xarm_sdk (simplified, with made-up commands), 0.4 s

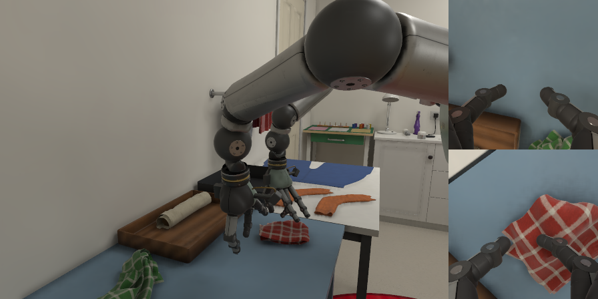R 557 -77 56, -2 -1 -100, -90 43 1, 31, tips 0 -25 144, 23 102 129, 0 24 147, -23 100 131. L 541 259 114, 0 -20 -98, 0 98 -20, 40, tips 0 30 145, 23 -103 129, 0 -28 147, -23 -102 129. Camera 283 869 448, 43 -88 -19, -90 -44 0
right.set_servo_cartesian([557.3, -77.3, 55.9, 179.3, -1.2, -115.5])
right.set_gripper_position(209)
right.move_thumb(0.0, -24.8, 144.4)
right.move_index(23.0, 102.5, 129.2)
right.move_middle(0.0, 23.9, 146.6)
right.move_ring(-23.0, 100.3, 131.3)
left.set_servo_cartesian([541.4, 259.5, 114.4, -168.7, -0.2, -179.8])
left.set_gripper_position(272)
left.move_thumb(0.0, 29.9, 144.9)
left.move_index(23.0, -102.5, 129.3)
left.move_middle(0.0, -28.1, 146.7)
left.move_ring(-23.0, -102.5, 128.8)

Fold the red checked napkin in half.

right.set_servo_cartesian([557.2, -73.5, 50.1, 180.0, -0.3, -107.0])
right.set_gripper_position(212)
right.move_thumb(0.0, -25.2, 144.5)
right.move_index(23.0, 102.4, 129.3)
right.move_middle(0.0, 23.3, 146.4)
right.move_ring(-23.0, 103.3, 128.3)
left.set_servo_cartesian([540.8, 268.0, 116.5, -170.0, -0.2, -179.6])
left.set_gripper_position(274)
left.move_thumb(0.0, 29.7, 144.9)
left.move_index(23.0, -102.6, 129.5)
left.move_middle(0.0, -29.2, 146.6)
left.move_ring(-23.0, -102.5, 128.7)
